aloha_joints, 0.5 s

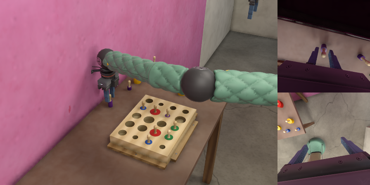R joints 106 59 -83 119 -73 103 -126, 635 -276 317, 0 0 -100, 14 -99 0, 110. L joints 98 38 -114 56 106 -78 23, 1006 463 54, 0 0 -100, 14 -99 0, 33. Torso joints 525. Camera 158 1380 942, 49 -66 -57, -81 -59 -1
[1.716, 0.671, -1.989, 0.981, 1.847, -1.358, 0.394, 0.30, 1.843, 1.030, -1.447, 2.074, -1.275, 1.805, -2.192, 1.00, 0.525]

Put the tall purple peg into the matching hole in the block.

[1.715, 0.670, -1.988, 0.978, 1.848, -1.360, 0.392, 0.00, 1.843, 1.030, -1.447, 2.073, -1.275, 1.805, -2.192, 1.00, 0.525]
